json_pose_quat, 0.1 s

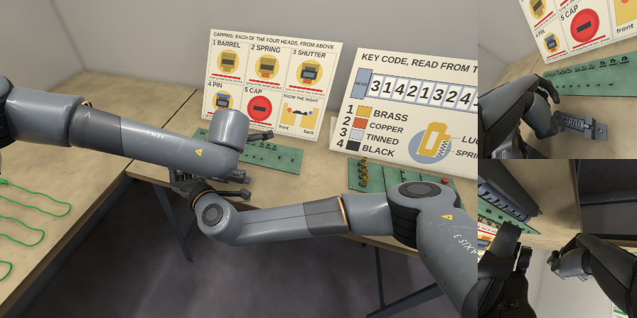R 529 191 918, 81 37 46, 16 61 -78, 0, tips 38 63 102, 25 42 64, 6 40 65, -13 37 59. L 561 94 861, 0 0 -100, -89 -46 0, 5, tips 17 -31 108, 25 -62 109, 6 -44 75, -13 -40 66. Base. Head 6 46. Camera 130 8 1323, 69 7 -72, 10 -99 0
{"right": {"position": [0.529, 0.191, 0.918], "rotation": [0.811, -0.354, 0.383, -0.265], "gripper": 0.000, "thumb": [0.038, 0.063, 0.102], "index": [0.025, 0.042, 0.064], "middle": [0.006, 0.040, 0.065], "ring": [-0.013, 0.037, 0.059]}, "left": {"position": [0.561, 0.094, 0.861], "rotation": [0.002, -0.853, 0.521, 0.000], "gripper": 0.005, "thumb": [0.017, -0.031, 0.108], "index": [0.025, -0.062, 0.109], "middle": [0.006, -0.044, 0.075], "ring": [-0.013, -0.040, 0.066]}, "base": [0.000, 0.000, 0.000], "head": [0.100, 0.803]}

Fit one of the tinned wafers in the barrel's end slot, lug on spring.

{"right": {"thumb": [0.037, 0.064, 0.102], "ring": [-0.013, 0.037, 0.060]}, "left": {"position": [0.592, 0.085, 0.862], "rotation": [0.002, -0.820, 0.572, 0.000], "middle": [0.006, -0.044, 0.074]}}
